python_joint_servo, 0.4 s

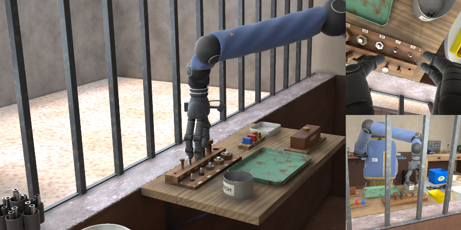R joints 123 -16 -114 66 -71 42 49, 761 337 123, 1 1 -100, -56 83 0, 86, tips 0 -55 175, 15 54 177, -15 54 177. Torso joints 512. Base. Camera -481 1350 684, 78 -57 -27, -60 -80 -4
arm.servo_j([2.147, -0.286, -1.992, 1.154, -1.244, 0.730, 0.857])
arm.gripper.move(0.086)
arm.move_thumb(0.000, -0.055, 0.175)
arm.move_index(0.015, 0.054, 0.177)
arm.move_middle(-0.015, 0.054, 0.177)
torso.move(0.512)
base.move(0.000, 0.000, 0.000)

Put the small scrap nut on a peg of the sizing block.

arm.servo_j([2.239, -0.119, -1.986, 1.361, -1.220, 0.747, 0.886])
arm.gripper.move(0.119)
arm.move_thumb(0.000, -0.072, 0.177)
arm.move_index(0.015, 0.071, 0.178)
arm.move_middle(-0.015, 0.071, 0.178)
torso.move(0.511)
